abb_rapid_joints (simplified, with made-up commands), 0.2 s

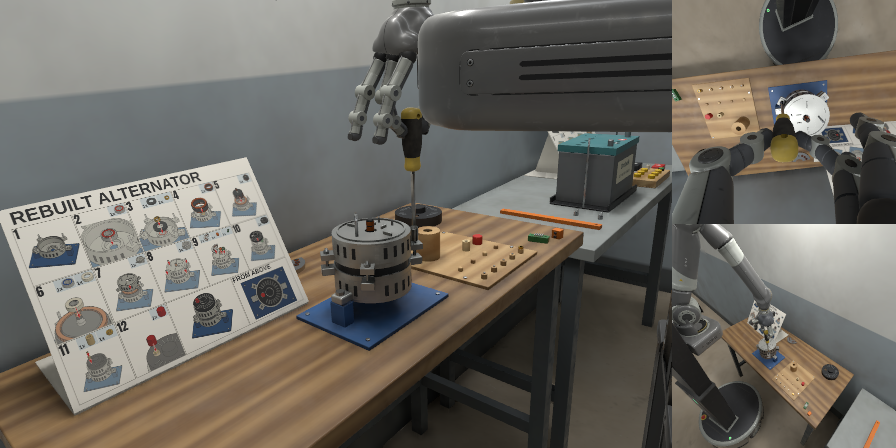R joints 30 18 -18 134 4 35 -132, 324 -268 318, 1 1 -100, 42 91 2, 25, tips 0 -25 174, 30 95 176, 0 23 177, -30 94 177. Torso joints 983. Base. Camera 21 530 433, 47 -82 -31, -88 -48 -7
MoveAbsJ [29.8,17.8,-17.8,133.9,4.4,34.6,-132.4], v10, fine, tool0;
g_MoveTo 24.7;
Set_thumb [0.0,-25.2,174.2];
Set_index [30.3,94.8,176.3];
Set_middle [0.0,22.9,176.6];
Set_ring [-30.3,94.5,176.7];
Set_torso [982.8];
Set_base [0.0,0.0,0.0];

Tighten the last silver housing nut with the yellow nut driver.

MoveAbsJ [30.0,17.8,-17.7,133.8,4.6,34.9,-132.8], v10, fine, tool0;
g_MoveTo 10.3;
Set_thumb [0.0,4.3,160.6];
Set_index [30.3,94.5,176.4];
Set_middle [0.0,-23.1,150.4];
Set_ring [-30.3,95.2,175.9];
Set_base [0.0,-0.1,0.0];
